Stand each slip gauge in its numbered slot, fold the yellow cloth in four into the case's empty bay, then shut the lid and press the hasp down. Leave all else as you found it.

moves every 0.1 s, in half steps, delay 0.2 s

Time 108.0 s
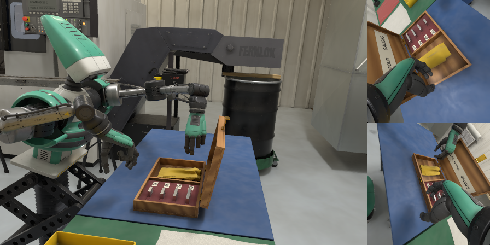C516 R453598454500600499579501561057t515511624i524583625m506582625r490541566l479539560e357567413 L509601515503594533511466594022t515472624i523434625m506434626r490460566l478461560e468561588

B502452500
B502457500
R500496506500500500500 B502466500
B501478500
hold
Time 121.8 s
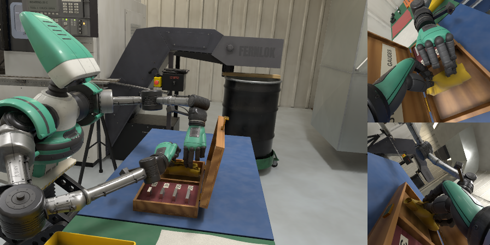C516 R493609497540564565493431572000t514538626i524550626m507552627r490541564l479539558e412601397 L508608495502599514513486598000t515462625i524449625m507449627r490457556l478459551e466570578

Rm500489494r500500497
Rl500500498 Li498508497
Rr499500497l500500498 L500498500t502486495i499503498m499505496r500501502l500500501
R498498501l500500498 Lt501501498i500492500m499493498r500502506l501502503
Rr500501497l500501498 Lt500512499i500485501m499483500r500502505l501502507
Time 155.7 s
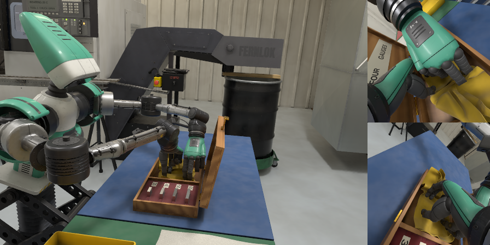C516 R489620500500600500513500599036t515520624i524571625m506571625r490540566l478539559e437573412 L509619498500600499513501599035t515477624i524426625m507428625r490460566l479461560e463579588

R503476520i500502501 L504478524t500503501
R501458504t500501500m500501500 L502458506t500503501
R498450482m500500499e490476489 L498450482t500501500
R495456468i500499499 L495454468
R495466468 L494464466t500499500
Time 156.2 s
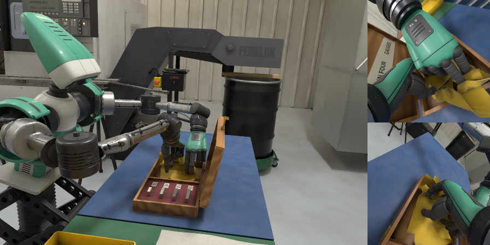C516 R490614505500600499513500599036t515522625i524573626m506573626r490540566l478539559e438570414 L510613504500600499513501599037t515480625i524428625m507428625r490460566l479461560e463576589

R495480474 L496478472
R499490485 L499488485
R501496496
hold
hold
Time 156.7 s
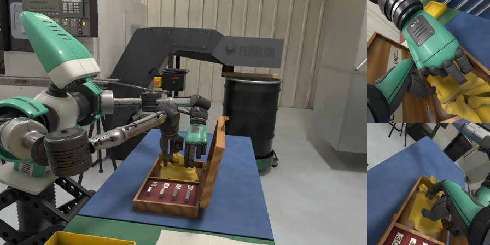C516 R489608498500600500513500599036t515522624i524572625m506573625r490540566l478539559e435568410 L509606497500600500513500599036t515479625i524428625m507428625r490460566l479461560e464574585

R504514492500492500500t500498500i500502500m500502500 L503514497500492500500t500502500i500498500m500498500
R508530487500486500500 L509530495500486500500
R510534486501484502500t500498500 L509536495500484500500i500498500e498506507
R509530490500486500500 L507532495500486500500
R504530494500492500500 L503528497499492498500
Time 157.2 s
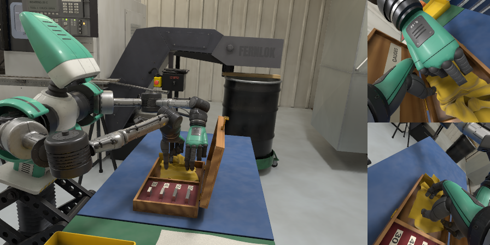C516 R490612496500600500507500600039t515520624i524574625m506574625r490540566l478539559e436572411 L510611496500600500506500600039t515480625i524426625m507426625r490460566l479461560e464575586

R501528497 L499528498
R499526498 L500528500
R500524500e499504498 L500524500
R500514500 L500514500
hold
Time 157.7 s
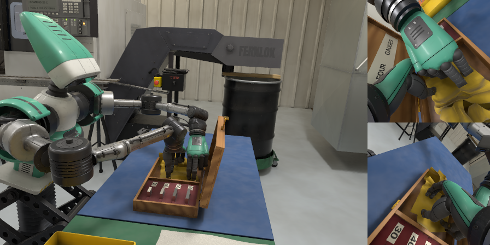C516 R491620495499600500502500600040t515520624i524574625m506575625r490540566l478539559e436575411 L511619496500600500501500600040t515481625i524426625m507426625r490460566l479461560e464578586

hold
Lt501500500
Ri500501501
Rt500503500i500499500m500498500 Lt501496500i500502500m500502500
Rt500505500i500496500m500496500 Lt501495500i500505500m500504500
Ri500495500 L500506500m500504500
Rt500505500i500496500m500496500 Lt501494500i500505500m500504500
R500504500t500505500i500496500m500496500 L500506500t501494500i500505500m500504501
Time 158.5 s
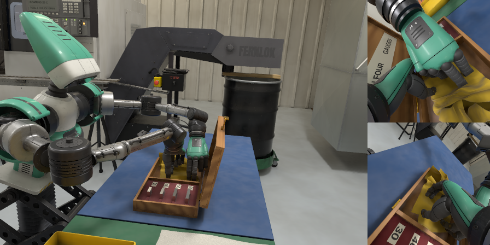C516 R491620495500600500502500600038t515520624i523573625m506572625r490540566l478539559e436575411 L511619495501600500501500600037t514480625i524428625m507428625r490460566l479461560e464578586

Rt500505500i500495500m500496501 Lt501499500i500506500m500504501
Rt500506500i500495500m500496501 Li500506500m500505500
Rt500507500i500495500m500495500 Li500507499m500506499
Rt500507500i500494500m500494500 Li500507499m500506499
Rt500508500i500494500m500494500 Li500507500m500506500
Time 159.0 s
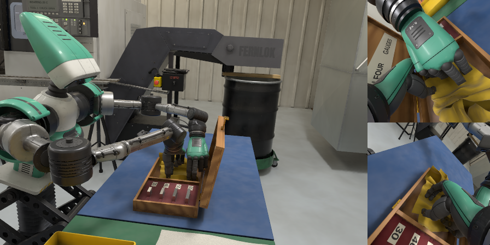C516 R491620495500600500502500600029t515523625i524567626m506566626r490540566l478539559e436575411 L511619495501600500501500600031t515480625i524433626m507434626r490460566l479461560e464578586

Rt500503499i500494500m500495500 Li500506500m500505500
Ri500494500m500494500 Li499506500m500505500
Ri500494500m500494500 Li499502499m500506499
Ri500493499m500494499 L499506504m500505500
Ri500492499m500494499 Lm500505500
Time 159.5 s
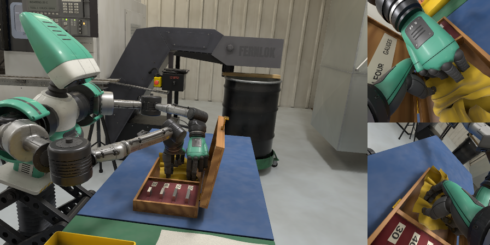C516 R491620495500600500502500600018t515525625i524560626m506558626r490540566l478539559e436575411 L511619495501600499501501600024t515479625i524439626m507442625r490460566l479461560e464578586

Ri500493499m500494500 Lm500505500
R501502497i499494500 L501504502m499506500
R501496497500500500500i499494499m500495500 L501498502t500493499i500501500m499503499
R500488500t500504500i499498500m500498499 L501490504t501486498i500505499m499505497r500500498l500499498
R500472500t501510499i499497499m500496498r500500499l500500499 L501472502t501481496i499508498m499507496r500500497l501500497
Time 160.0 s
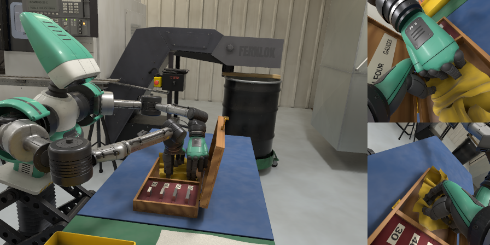C516 R491620495500600500502500600009t515527624i524551626m506550626r490540566l478539559e436575411 L511619495501600499501501600020t515478625i523440625m507447627r490460566l479461560e464578586

R500456500t501516497i498495498m499494497r500500497l501500497 L500456500t501484496i499508498m500507497l501500497
R498448501t502517495i498492497m499492496 L498448501t500489496i499506498m500506497r500500497l501500497e502470495
R498448501t501515495m499492496r500500497 L500448500t500491497m500507497r500500497
R500458500r500500497l501500498 L500458500i499504499m499507497l500500498
R500472500t501515495i498494497r500500497l500500498 L500472500t500490497r500500497l500500498
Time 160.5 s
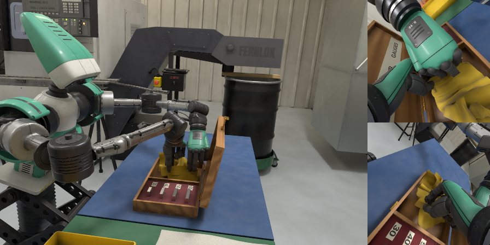C516 R491610495500600500502500600000t515534624i523547625m506547625r490540563l479539557e436571412 L511609496501600500501500600000t517464622i523447624m507451624r490460562l479461556e464573586

R500486500t501516495i498493497r500500497l500500498 Li499505499m498508497l500500498
Rr500500497l500500498 L500496500t500489497r500499497l500499498
Rl500501498 Ll500499498
Rr500501497l500501498 Lt500488496i499506498m500508496r500499498
Rl500501498 Lr500499498l500499499
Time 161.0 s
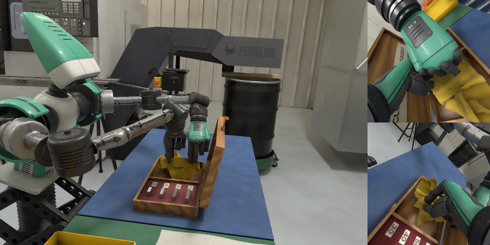C516 R491605495500600500502500600000t516534624i524546624m507547625r491540559l479539554e437569412 L511604496500600500501500600000t517464623i523448624m505453625r490460558l479460553e464572585

Ll500499499
Rr499501499l500501499 Lt500487496r500499499
R498496501 L500496500i499506498r499498499l500499499
R498480505500502500500r499502499e501484504 L499478504
R498458511500504500500e503474508 L499458509500504500500
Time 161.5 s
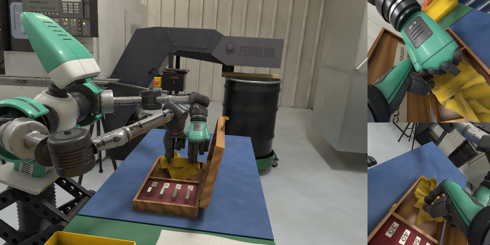C516 R491605495500600500502500600000t516534624i524546624m507547625r490541556l478541551e437569412 L511604496500600500501500600000t517464623i523448625m507452625r490458556l478459551e464571585

R495440517500506500500e504470511 L497440514500506500500i499507498
R494432519500506500500e505468513 L495430515501506502500
R496426518499506498500e503464514 L495424510500508500500t499486496
R497426514500506500500 L496426508500508500500
R495422508500506500500 L497424503500506500500
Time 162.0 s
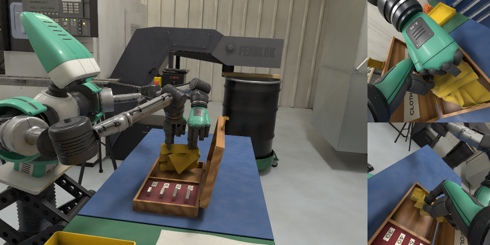C516 R491589499500600500507500600000t516534624i524546624m507547625r490543556l478541551e438561415 L510588499500600500506500600000t517465624i523449625m507453625r490457556l478458551e464565584

R495424504500506500500 L496424499502504499500t499485495i498507497
R496424499500506500500 L497422497500504500500e496456472
R494426500 L496426495501504502500
R494430500500504500500 L496432495500504500500
R496442499e497468516 L497442497
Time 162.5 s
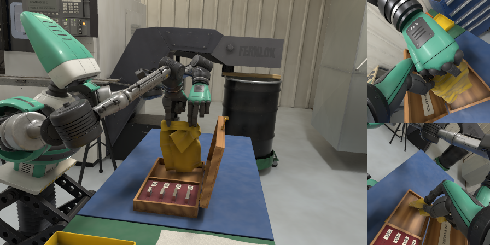C516 R489568500500600500511500599000t516534624i524546624m507547625r490543556l478541551e438552419 L509567499500600500511500599000t517464624i523449625m507452626r490457556l478458551e463554577

R497456499 L499456498500502500500
R497472499500502500500 L499472498
R500486500 L499488498
L500496500
hold
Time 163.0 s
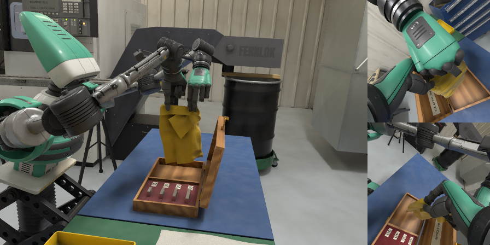C516 R489558500500600500514500599000t516534624i524546624m507547625r490543556l478541551e437547422 L508557498500600500513500599000t517464624i523449625m507452626r490457556l478458551e462549572

hold
hold
hold
hold
hold
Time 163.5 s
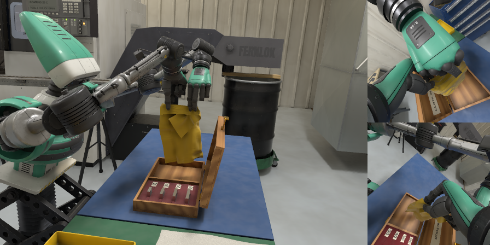C516 R489557500500600500514500599000t516534624i524546624m507547625r490543556l478541551e437547422 L508557498500600500513500599000t517464624i523449625m507452626r490457556l478458551e462549572

hold
hold
hold
hold
hold
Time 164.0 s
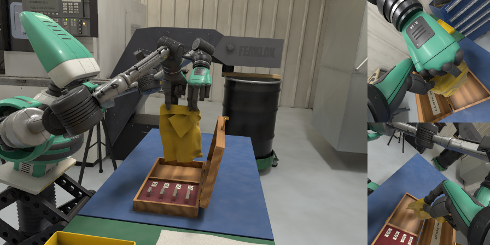C516 R489558500500600500514500599000t516534624i524546624m507547625r490543556l478541551e437547422 L508557498500600500513500599000t517464624i523449625m507452626r490457556l478458551e462549572

hold
hold
hold
hold
hold
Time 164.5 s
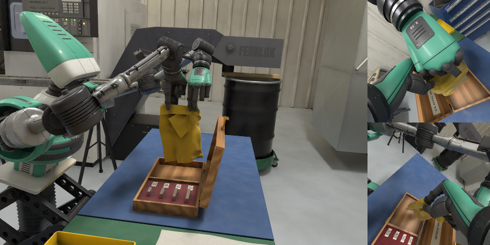C516 R489558500500600500514500599000t516534624i524546624m507547625r490543556l478541551e437547422 L508557498500600500513500599000t517464624i523449625m507452626r490457556l478458551e462549572

R496504482 L498506484
R493510464 L496516465
R491514452 L494520453
R491516452 L492522454
R494516460 L495520462
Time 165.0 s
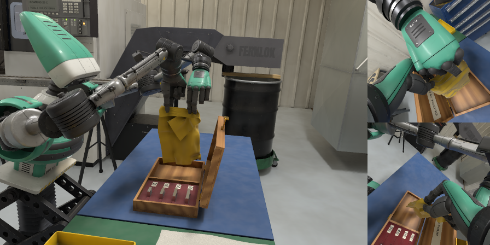C516 R488560494500600500514500599000t516534624i524546624m507547625r490543556l478541551e435549417 L507560492500600500513500599000t517464624i523449625m507452626r490457556l478458551e463550568

R495514468e483506476 L495518470
R495514474 L497518474e498500490
R496516476 L497518475e500502489
R496518482 L495516481e501504496
R496526489498500501500 L497526486
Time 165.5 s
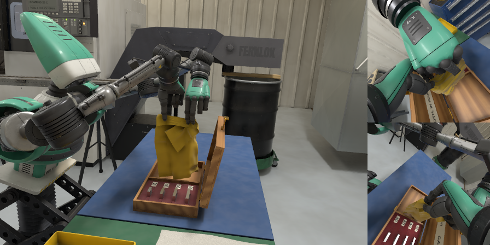C516 R487564485500600501514499599000t516534624i524546624m507547625r490543556l478541551e431552410 L506565483500600500513500599000t517464624i523449625m507452626r490457556l478458551e463551564

R500522500 L499520498
R500526513 L500526511
R501524521 L503526520
R501526525 L504526524
R502526529 L504526528
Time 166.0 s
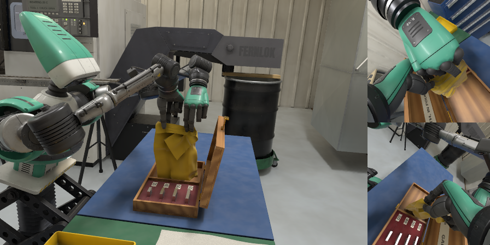C516 R487571486500600500514500599000t516534624i524546624m507547625r490543556l478541551e431555409 L506572483500600500513500599000t517464624i523449625m507452626r490457556l478458551e464555567

R503526531 L503526531
R503526533 L503528533
R503528533 L504528535
R504532535 L505532537
R504536539 L505534538
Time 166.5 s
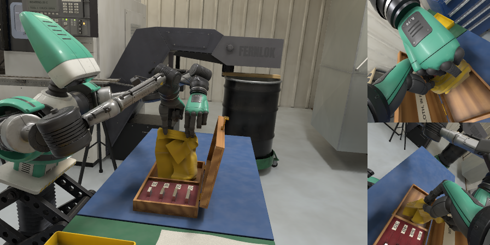C516 R488579494500600500514500599000t516534624i524546624m507547625r490543556l478541551e434557412 L507580492500600500513500599000t517464624i523449625m507452626r490457556l478458551e465561576

R504536541 L504536541e497516537
R504536541 L504536541e492514541
R504536539 L504538541
R504536541e513506519 L505538538
R504536541e514506521 L505536538
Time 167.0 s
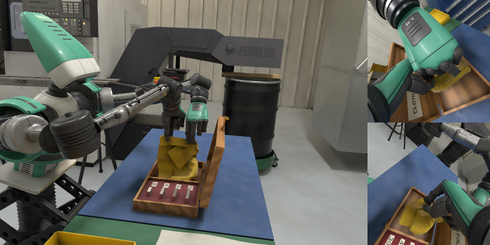C516 R489589504500600499514501599000t516534624i524546624m507547625r490543556l478541551e439560417 L509590503500600500513500599000t517464624i523449625m507452626r490457556l478458551e463566587

R505536538e514508521 L506536540
R505534538 L506536540
R505532537 L505534537
R501524527 L503524526
R500514517502500499500 L502514516
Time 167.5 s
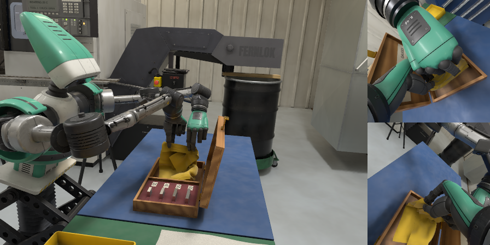C516 R491599515500600499514501599000t516534624i524546624m507547625r490543556l478541551e443563424 L510600513500600499513501599000t517464624i523449625m507452626r490457556l478458551e461572595

R501506508 L501506508
hold
hold
hold
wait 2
R497504486500498500500 L500504487
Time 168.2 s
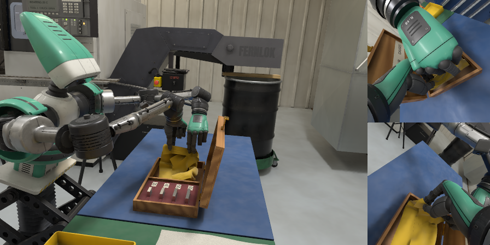C516 R491601517500600500513500599000t516534624i524546624m507547625r490543556l478541551e444564425 L511602515500600500513500599000t517464624i523449625m507452626r490457556l478458551e460573597

R498508471500496500500 L499510475502496499500
R497512463500494500500 L497512469502494499500
R497514463500494500500 L497512469500494500500
R496516465500496500500e487506477 L498516471
R497516469500496500500 L499516473500496500500
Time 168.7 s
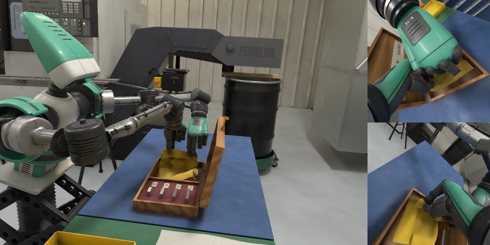C516 R491604510500600500510500600000t516534624i524546624m507547625r490543556l478541551e442566420 L510604509500600500509500600000t517464624i523449625m507452626r490457556l478458551e461574594

R499514473500496500500 L500512477
R498512477 L500510481499496498500
R498504488500498500500
L499500498
hold
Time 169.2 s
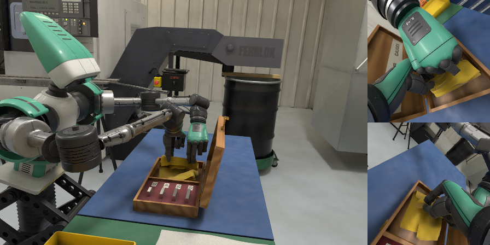C516 R491607504500600500507500600000t516534624i524546624m507547625r490543556l478541551e439568416 L510608504500600500506500600000t517464624i523449625m507452626r490457556l478458551e462575591

R498500501
R499498503 L501496502
R500480513498504501500 L500480511500504500500e499486504
R500460523498506501500 L501458521500506500500e498478505
R501442532500508500500 L501442527500508500500e496476506
R500432536500508500500 L500430530500508500500
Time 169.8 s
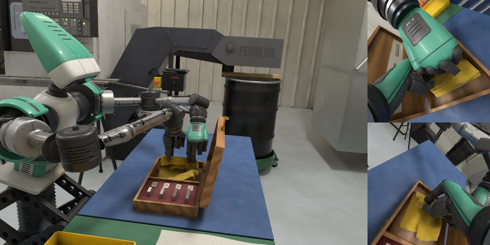C516 R491604506500600500508500600000t516534624i524546624m507547625r490543556l478541551e440566418 L510605505500600500508500600000t517464624i523449625m507452626r490457556l478458551e462572592

R499426532500506500500 L499424526501506502500
R499418526e506458528 L499418522
R497416520499502498500e500456523 L498416518
R493414517e501458527 L495414517
R493416515e499460526 L495416515
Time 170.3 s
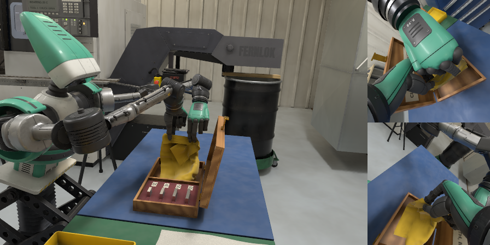C516 R491585514500600500513500599000t516534624i524546624m507547625r490543556l478541551e442556426 L510585512500600500513500599000t517464624i523449625m507452626r490457556l478458551e462564591

R495420515 L495422515
R494424513 L496426512
R493434511 L495436510
R496448508 L496450508
R498466505 L498468505
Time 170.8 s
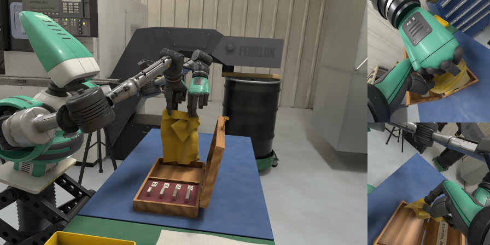C516 R489563518500600500513500599000t516534624i524546624m507547625r490543556l478541551e442546433 L509564516500600500513500599000t517464624i523449625m507452626r490457556l478458551e461555588

R497482503 L499484503
hold
hold
hold
hold
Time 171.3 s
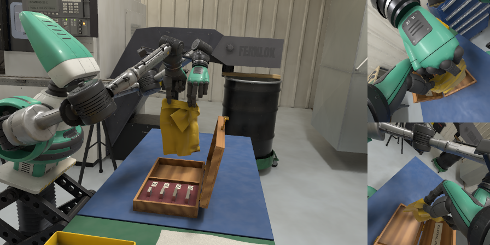C516 R489556519500600500513500599000t516534624i524546624m507547625r490543556l478541551e442544436 L508558517500600500513500599000t517464624i523449625m507452626r490457556l478458551e461553587

hold
hold
hold
hold
hold
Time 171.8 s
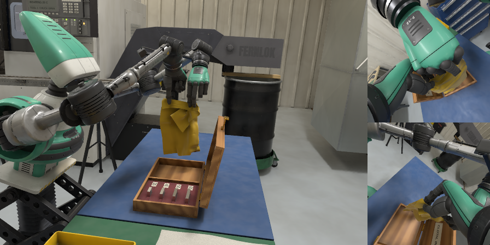C516 R489557519500600500513500599000t516534624i524546624m507547625r490543556l478541551e442544436 L508558517500600500513500599000t517464624i523449625m507452626r490457556l478458551e461553587

hold
hold
hold
hold
hold
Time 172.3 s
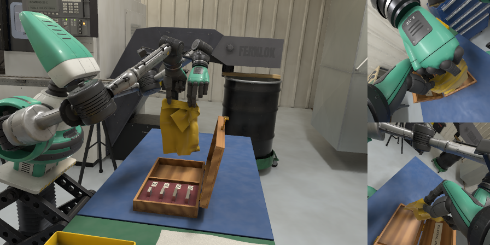C516 R489557519500600500513500599000t516534624i524546624m507547625r490543556l478541551e442544436 L508558517500600500513500599000t517464624i523449625m507452626r490457556l478458551e461553587

hold
hold
hold
hold
hold
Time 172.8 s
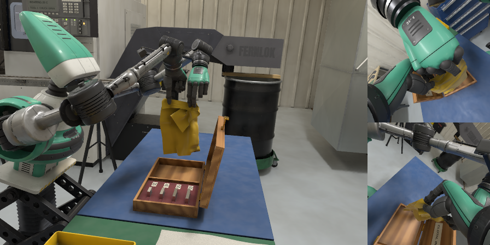C516 R489557519500600500513500599000t516534624i524546624m507547625r490543556l478541551e442544436 L508558517500600500513500599000t517464624i523449625m507452626r490457556l478458551e461553587

hold
B500504500
B500512500
B500523500
B500534500
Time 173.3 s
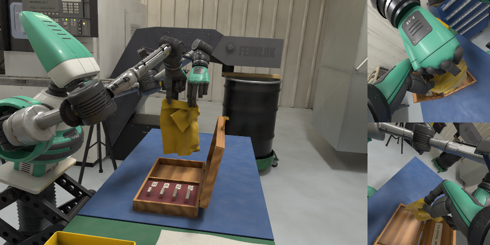C516 R489556520500600500513500599000t516534624i524546624m507547625r490543556l478541551e443544438 L508558518500600501513499599000t517464624i523449625m507452626r490457556l478458551e461553589

B500544500
B500551500
B500555501
B500558501
B500559500
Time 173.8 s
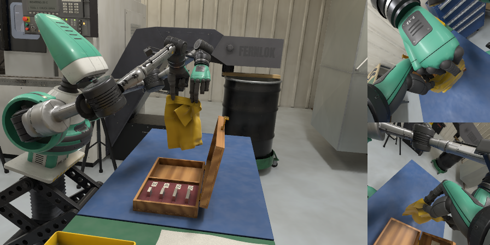C516 R492557545500600500513500599000t516534624i524546624m507547625r490543556l478541551e446544462 L512558543500600500513500599000t517464624i523449625m507452626r490457556l478458551e464553613

B500558500
B500554500
B500549500
B500542500
B500533500
